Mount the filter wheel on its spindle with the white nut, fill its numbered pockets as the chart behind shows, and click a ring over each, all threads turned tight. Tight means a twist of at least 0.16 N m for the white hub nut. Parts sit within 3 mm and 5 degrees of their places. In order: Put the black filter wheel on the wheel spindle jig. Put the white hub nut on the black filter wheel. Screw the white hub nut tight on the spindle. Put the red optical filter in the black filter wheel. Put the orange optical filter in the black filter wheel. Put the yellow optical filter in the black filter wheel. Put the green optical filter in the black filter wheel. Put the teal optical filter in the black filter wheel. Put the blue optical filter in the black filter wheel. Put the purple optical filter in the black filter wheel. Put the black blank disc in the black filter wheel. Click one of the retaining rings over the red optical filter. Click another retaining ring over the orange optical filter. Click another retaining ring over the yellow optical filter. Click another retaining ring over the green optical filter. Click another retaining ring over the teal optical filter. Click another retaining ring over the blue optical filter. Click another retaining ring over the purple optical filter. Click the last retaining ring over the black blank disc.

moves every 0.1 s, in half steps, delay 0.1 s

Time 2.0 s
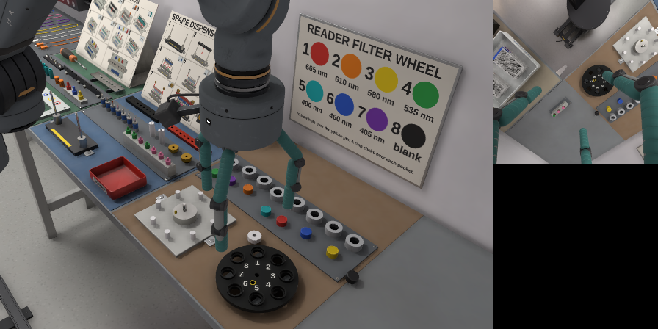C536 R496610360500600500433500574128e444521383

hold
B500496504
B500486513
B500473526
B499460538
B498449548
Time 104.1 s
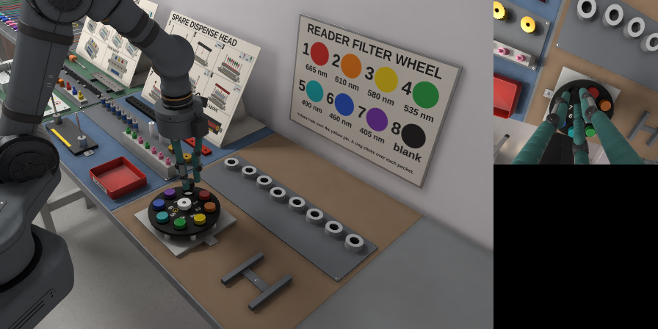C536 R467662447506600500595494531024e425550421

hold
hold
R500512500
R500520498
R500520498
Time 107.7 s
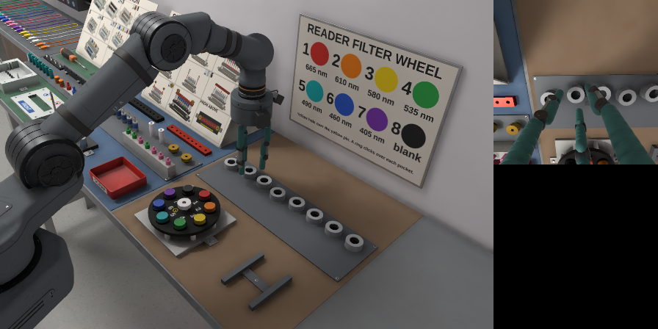C536 R504671475500600499599499489051e460577440

R500524498
R500516500502500500477
R500508502
R500504500
R500502500
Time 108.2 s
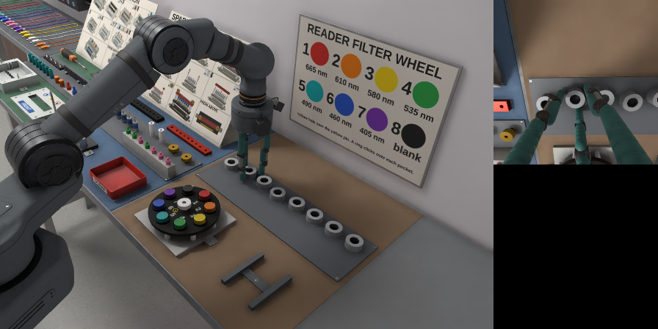C536 R504676475500600501599500489039e460579441

hold
hold
R498478500
R497458496
R481452477498498500500
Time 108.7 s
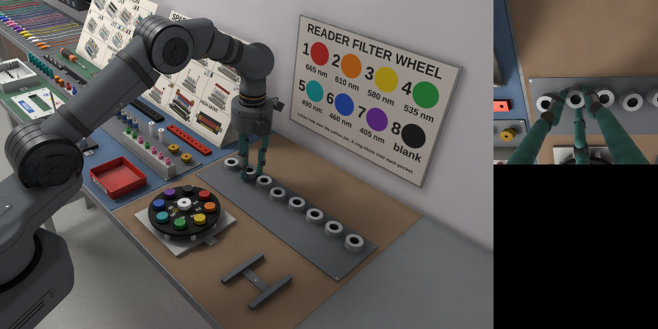C536 R504674475500600501599500489037e460578440

R462458454498496502500
R446462436500496502500
R438466421498496502500
R431472414498496502500
R431480416496496501500
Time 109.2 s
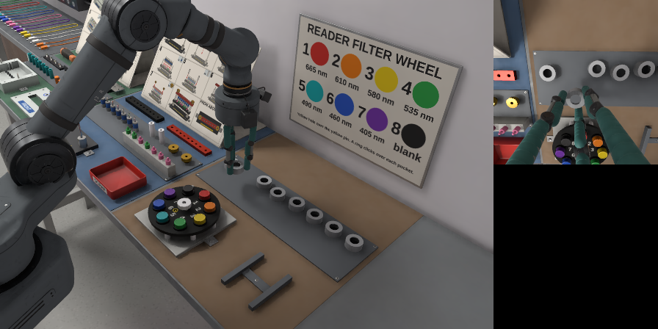C536 R492662460501600501600499493037e445560428

R437492425496496501500
R450502437496496501500
R466510453498496502500
R476516470
R488512484498498502500
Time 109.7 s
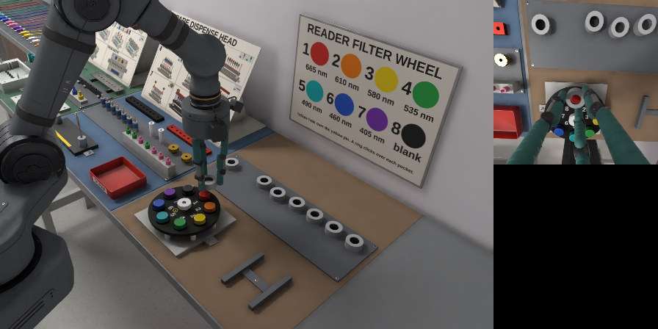C536 R478662443501600501600499496037e435553421

hold
hold
R500500500
R500502500
R498514502
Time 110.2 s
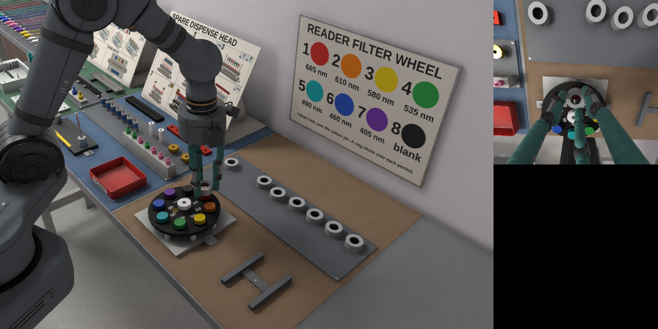C536 R477663442500600500600500497037e435553421

R498524502
R498524502
R498518500
R500516500
R500516500
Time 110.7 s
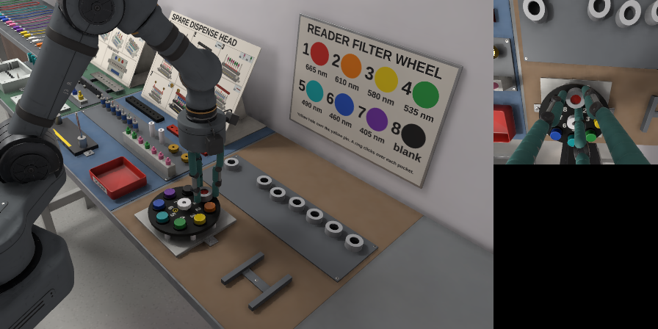C536 R477668442500600500600500497037e437555422

R500518500
R500520500
R498510500
R498498500
R498496500
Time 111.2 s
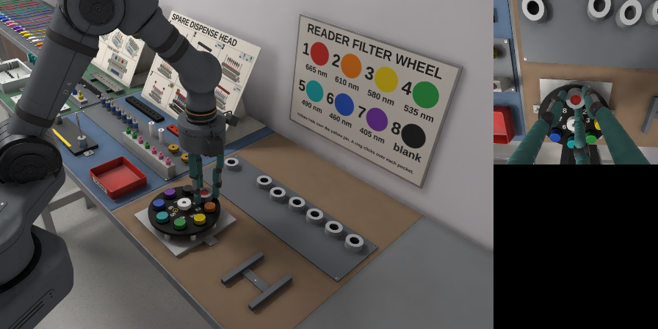C536 R477668442500600500600500497037e437555422

R498496500
hold
hold
R498500500500500502510
R498500500500500502509
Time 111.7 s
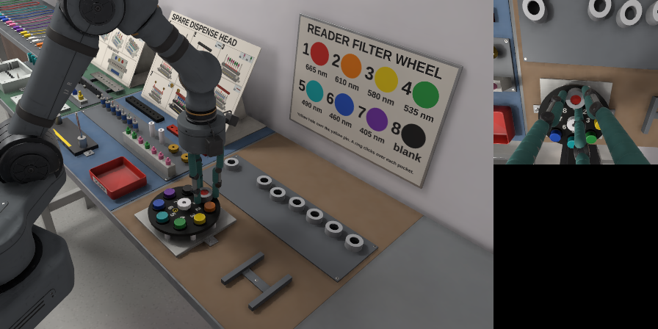C536 R477668442500600500600500497037e437555422

hold
R502494500
R502482500
R504470503500500500505
R522470515500494500500
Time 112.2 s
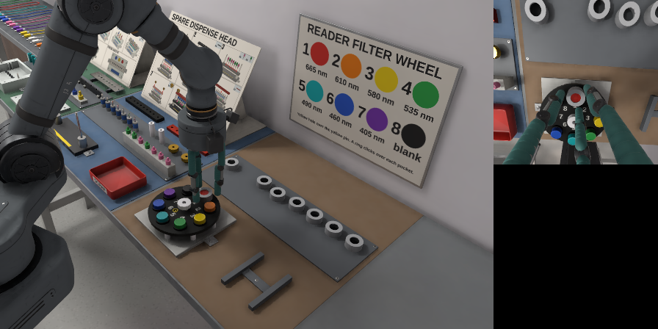C536 R477666442500600500600500497046e437554422

R547480528500486500500
R571494542500480500500
R584504550500480500500
R593512557500480500500
R595520559502480500500
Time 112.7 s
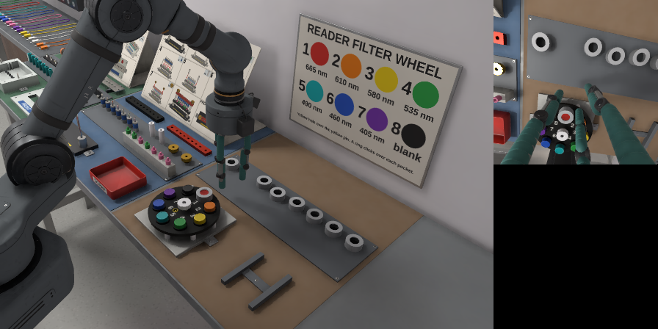C536 R496663453499600499599501513051e451562428

R586526554502478500500
R571530542502480498500
R550528531502482498500
R534524521502486498500
R517516510
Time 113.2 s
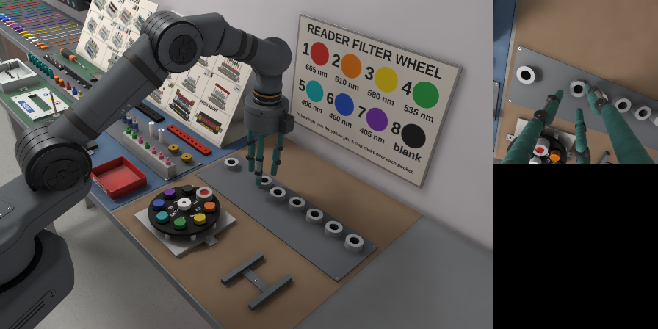C536 R513670464498600498595502530051e467577434

hold
R500500500502500498500
hold
R502502500
R502512502502498498500
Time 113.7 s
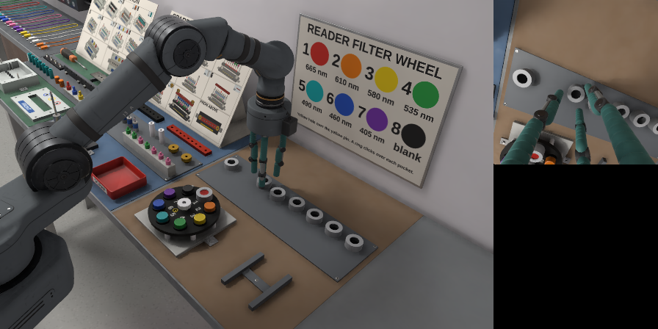C536 R513671464499600499595501531051e467577434

R502524502
R500524502
R502516500500500498477
R502510500
hold
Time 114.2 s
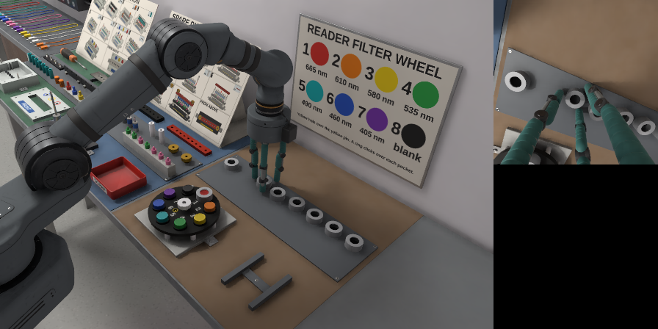C536 R514676464501600500595499532045e467579434

R500502500
hold
hold
hold
hold
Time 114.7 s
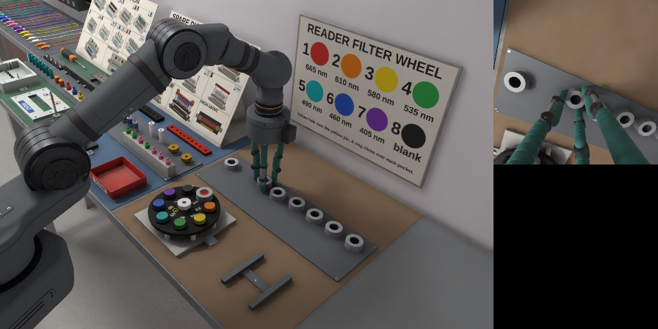C536 R514676464501600500595499532036e467579435

R500478500
R497454496500498500500
R477450477500490502500
R454458453500482502500
R434462435500478502500
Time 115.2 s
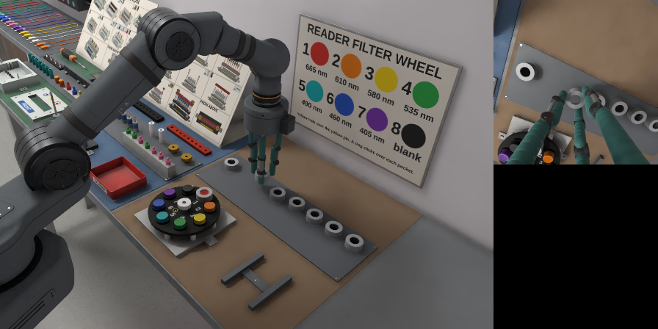C536 R511668461501600501593499537036e464573432

R422464421498476502500
R416470416498476502500
R416478416498476502500
R425490425496474503500
R438500437496474503500
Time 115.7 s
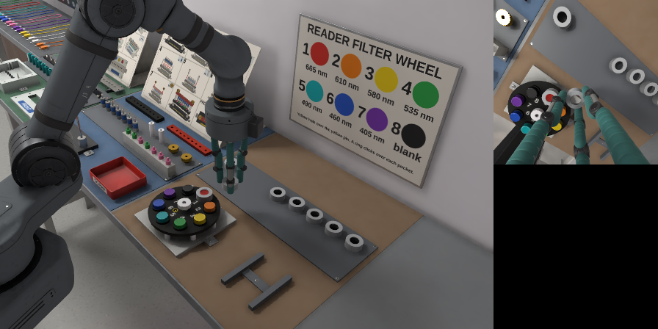C536 R488660439501600502581498558036e442553417

R456512456497480504500
R470518470498484502500
R484512484
hold
R500500500500500502500
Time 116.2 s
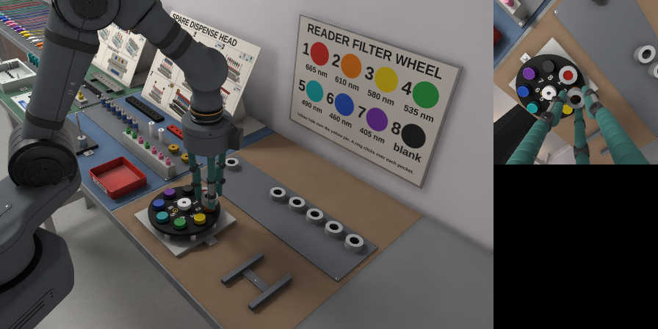C536 R481662431500600500574500568036e438550414

hold
hold
R500514500
R500528500
R502528500
